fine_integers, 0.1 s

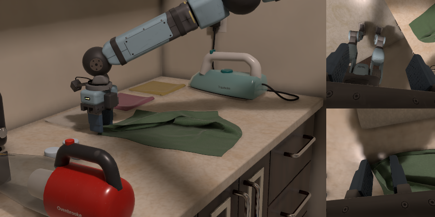R 762 -533 22, 0 0 -100, -69 -72 0, 30. L 583 -84 489, 0 0 -100, 0 -100 0, 94. Camera 830 697 440, -18 -94 -29, -98 20 -2
76247,-53252,2153,29126,-11668,25,3040,58336,-8435,48850,-31414,0,-7,9400

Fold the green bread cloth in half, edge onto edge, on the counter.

76276,-53302,2806,29118,-11676,34,3040,58375,-8403,48831,-31419,2,-1,9400
